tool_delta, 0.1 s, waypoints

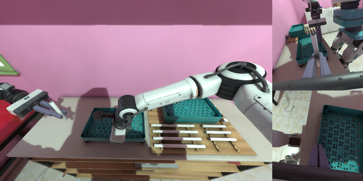R -114 466 191, -34 94 1, 2 0 100, 2. L -361 369 265, 89 42 -17, -19 0 -98, 13. Base. Head 0 40. Camera 518, 0 64 77, 100 0 0

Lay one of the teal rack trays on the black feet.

R499500503500500500528 L500500500500501501487 B500500500
